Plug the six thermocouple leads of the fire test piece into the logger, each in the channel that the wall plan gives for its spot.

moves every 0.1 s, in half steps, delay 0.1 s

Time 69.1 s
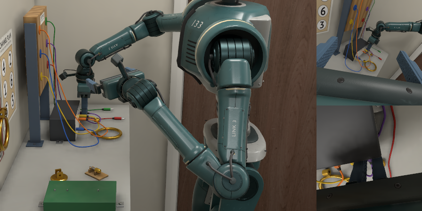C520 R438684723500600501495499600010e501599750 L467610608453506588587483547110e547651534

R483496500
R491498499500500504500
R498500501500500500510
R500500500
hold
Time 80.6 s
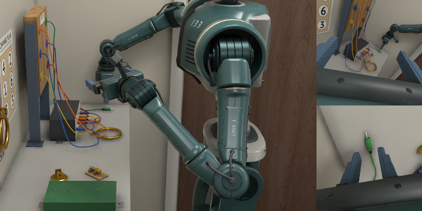C520 R456683757500600500510500400031e522592761 L467610608453506588587483547110e548651534

hold
R500502500500498500494
R500516500
R498534501500498500500
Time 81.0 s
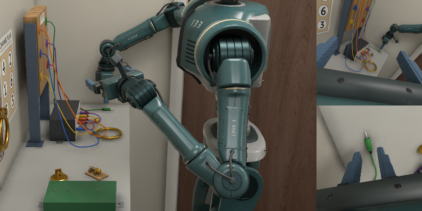C520 R456684757500600500510500401025e521592761 L467610608453506588587483547110e548651534

R498542501
R499538498
R501528497
R500516500500500500474
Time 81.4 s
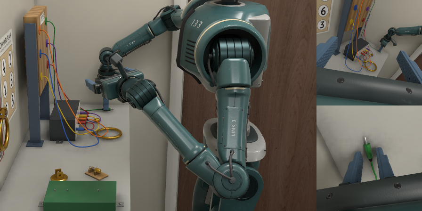C520 R456692757500600500511500401025e518596759 L467610608453506588587483547110e548651534

hold
hold
hold
hold
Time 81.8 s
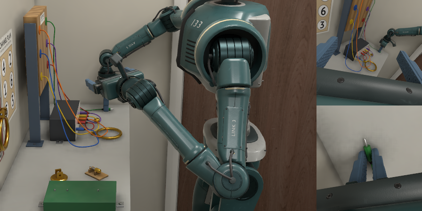C520 R456693757500600500511500401010e518596759 L467610608453506588587483547110e548651534

hold
R500498500500498500500
R499484498500488500500
R500468496501474502500
R500458489501456502500
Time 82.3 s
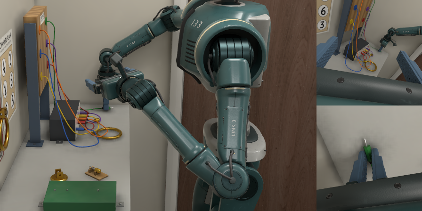C520 R456689757500600500521500402010e520594760 L467610608453506588587483547110e548651534

R499454481502440499500
R498452467502428499500
R497454454502420499500
R496458439502414499500
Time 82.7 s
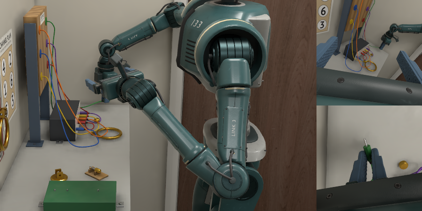C520 R455679750500600500567500425010e522592761 L467610608453506588587483547110e548651534

R494462427500408500500
R492470413500404500500e481496495
R491476405502400499500e466494490
R491486398502398499500e458502484
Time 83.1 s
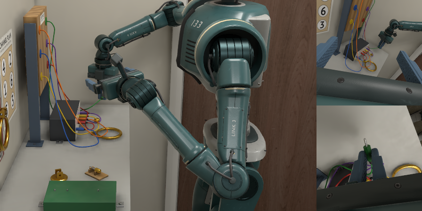C520 R453672732500600500599500488010e518591760 L467610608453506588587483547110e547651534

R490494395500398500500
R488504395500400500500
R487510400501402502500
R487516411501404502500
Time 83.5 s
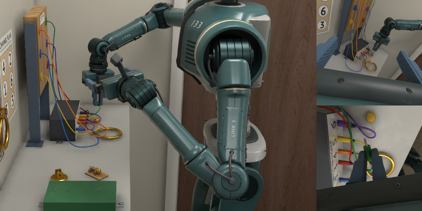C520 R450673707500600500574500567010e506593754 L467610608453506588587483547110e547651534

R486522420500408500500
R486526435500414500500
R486528447501422502500e459510466
R488528462501430502500e468506472
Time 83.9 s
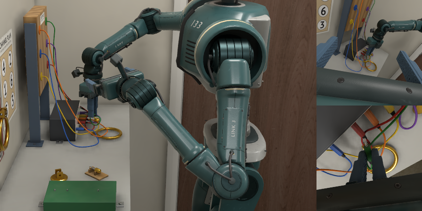C520 R447679694500600500521500598010e496597747 L467610608453507588587483547110e547651534

R488528475501440502500
R488526485500460500500
R491520493500478500500
R495512498
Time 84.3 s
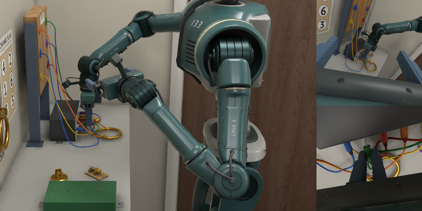C520 R445683691501600500495500600010e492599742 L467610608453507588587483547110e548651534

hold
R500500500
hold
hold
R494502500
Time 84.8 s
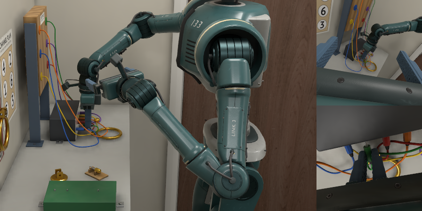C520 R445684691500600500495500600010e492599742 L467610608453506588587483547110e548651534

R489506500503500501500
R483504500
R478500500
R476496499499500503500
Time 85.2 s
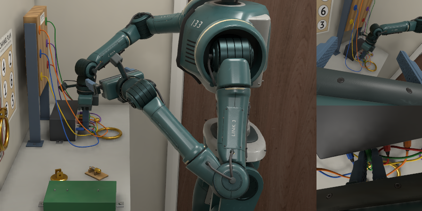C520 R443685691501600501495499600010e490600740 L467610608453506588587483547110e548651534

R468496500498500507500
R471494498499500509500
R472494500
hold
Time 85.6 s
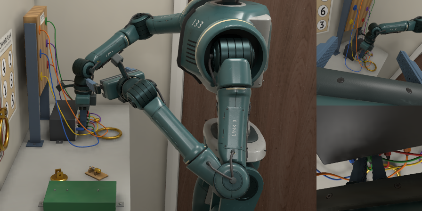C520 R441685691500600501494499600011e489600739 L468609608453506588587483547110e548651534

R474494499
hold
hold
hold
R476494499
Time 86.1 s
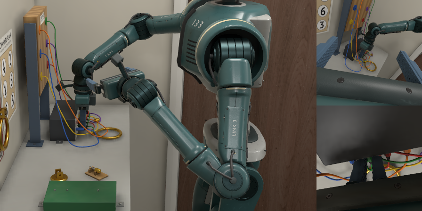C520 R439685691499600501494499600011e489600739 L467610608453506588587483547110e548651534

hold
R480492499
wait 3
R491496499500500504500
R500498500500500500510
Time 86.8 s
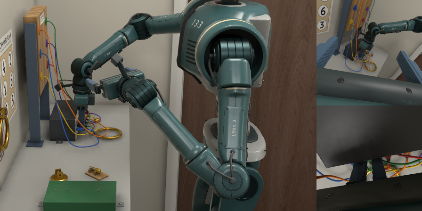C520 R439685691500600501494499600010e489600739 L467610608453506588587483547110e548651534

R502500499
hold
hold
R501498502
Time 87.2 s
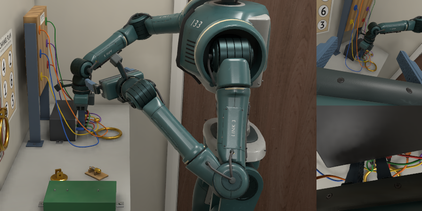C520 R440684691500600501494499600020e489600739 L467610608453506588587483547110e548651534

R501486502
R503470501
R503456501495500508500
R503450501489500517519
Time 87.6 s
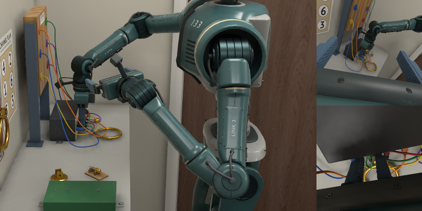C520 R440680691499600500494500600020e491598742 L467610608453506588587483547110e548651534

R506450504483502528500
R509452507478500538500
R514454509473500547500
R518458512470500550500
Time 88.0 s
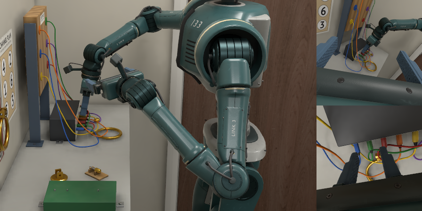C520 R441669692475596487493512599039e506594754 L467610608453506588587483547110e548651534

R520464514470500550500
R523470515471500548500
R522478513475498540500
R521484511482498531500
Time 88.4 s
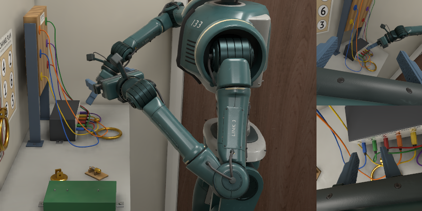C520 R446662695443576468486530595039e527591762 L467610608454506588587483547110e548651534

R513492506489498517500
R504498500
hold
hold
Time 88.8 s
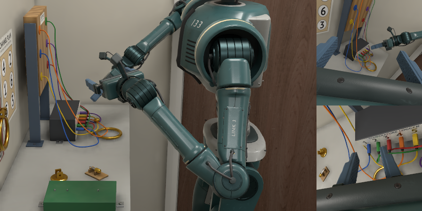C520 R448661696436567462482534592039e531589763 L467610608453506588587483547110e548651534

hold
hold
hold
hold
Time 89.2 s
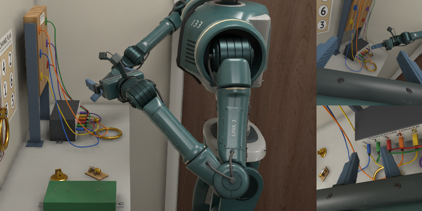C520 R448661696436567462482534592039e531589763 L467610608453506588587483547110e548651534

hold
hold
hold
hold
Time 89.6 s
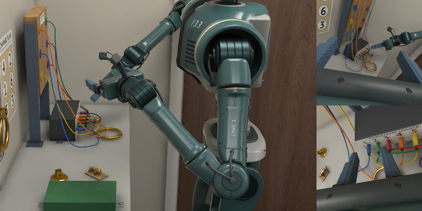C520 R448661696436567463482534592039e531589763 L467610608453506588587483547110e548651534

done
